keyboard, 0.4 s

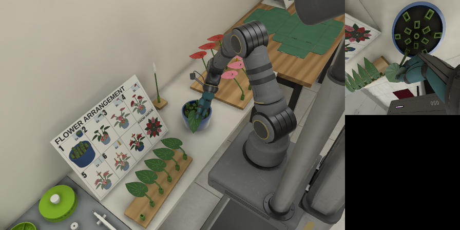R 44 841 749, -45 23 -86, 12 97 19, 0, tips 13 33 105, 18 44 104, 4 44 104. Base. Camera 980, -5 74 67, 100 7 0

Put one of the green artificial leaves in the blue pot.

> d32 r9 w13 z2 thumb 1 -3 1 index 1 3 0 middle 1 3 0
